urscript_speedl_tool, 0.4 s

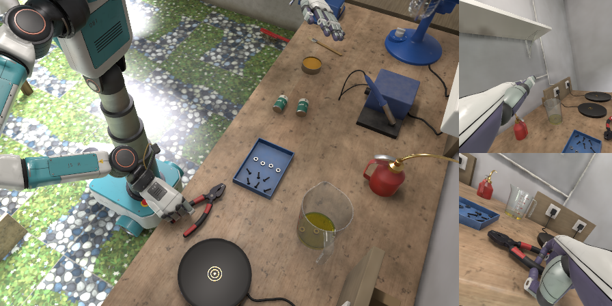R -114 901 439, 38 92 -4, 68 -31 -66, 0, tips 21 38 103, 20 61 105, 7 32 69, -8 29 64, -17 31 56. L 192 594 774, -25 76 -60, -48 44 76, 26, tips 55 -104 74, 26 -140 93, 4 -150 97, -18 -141 93, -39 -121 80. Camera 905, 1 82 58, 100 -1 0

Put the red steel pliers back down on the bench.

speedl(in_tool([-0.004, -0.005, 0.009, 0.18, 0.02, 0.05]), a=5) # right
rq_move(255) # right
set_thumb([0.000, 0.000, 0.000]) # right
set_index([0.000, 0.000, 0.000]) # right
set_middle([0.000, 0.000, 0.000]) # right
set_ring([0.000, 0.000, 0.000]) # right
set_little([0.000, 0.000, 0.000]) # right
speedl(in_tool([0.001, -0.005, 0.003, 0.00, 0.00, 0.00]), a=5) # left
rq_move(184) # left
set_thumb([0.000, 0.000, 0.000]) # left
set_index([0.000, 0.000, 0.000]) # left
set_middle([0.000, 0.000, 0.000]) # left
set_ring([0.000, 0.000, 0.000]) # left
set_little([0.000, 0.000, 0.000]) # left
